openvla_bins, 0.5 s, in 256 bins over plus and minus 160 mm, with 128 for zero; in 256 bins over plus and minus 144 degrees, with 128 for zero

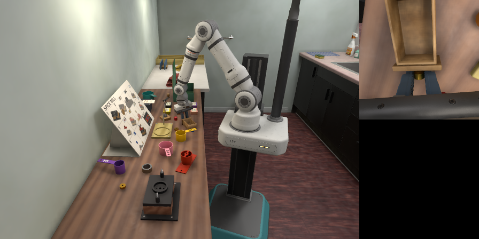R 36 5 1515, 14 87 48, -90 31 -30, 16. Base. Camera 704, -2 -89 -45

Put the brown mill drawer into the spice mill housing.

127 110 116 128 128 128 21 128 128 128
